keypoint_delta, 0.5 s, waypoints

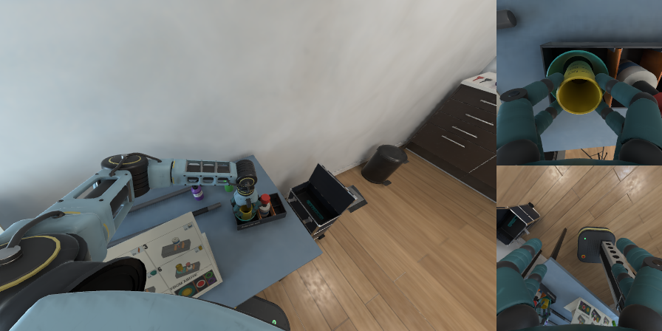R 499 305 -64, 0 100 0, -25 0 -97, 88, tips 19 -52 131, 19 52 131, -19 52 131, -19 -52 131. L -10 618 322, 0 100 0, 96 0 27, 35, tips 19 26 130, 19 -25 130, -19 -25 130, -19 25 130. Base. Head 18 48. Camera 1499, 0 74 67, 100 0 0

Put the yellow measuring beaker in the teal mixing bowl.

R500500500501500504499500496t500500500i500499500m500500500r500500500 L500504499504500502496500499t500503500i500497500m500497500r500503500 B500500500
